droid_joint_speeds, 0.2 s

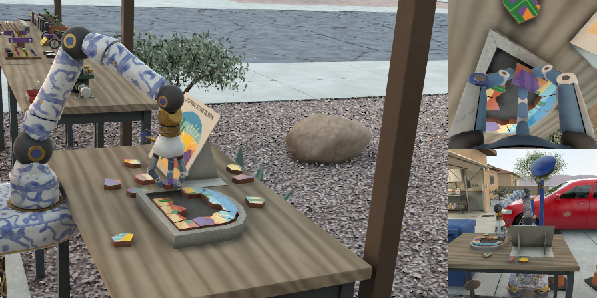R joints -2 18 -47 105 21 66 -57, 400 -229 73, 4 10 -99, 100 5 5, 35, tips 0 -23 145, 24 14 146, -22 14 146. Torso joints 416. Base. Camera -161 -1830 709, 40 87 -30, 92 -40 6

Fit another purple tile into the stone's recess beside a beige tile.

[0.01, 0.01, 0.00, 0.00, 0.01, -0.01, -0.01, 0.86, 0.000, 0.000, 0.000, 0.000, 0.000, 0.000, 0.000, 0.000, 0.000, 0.000, 0.000, 0.000, 0.00]
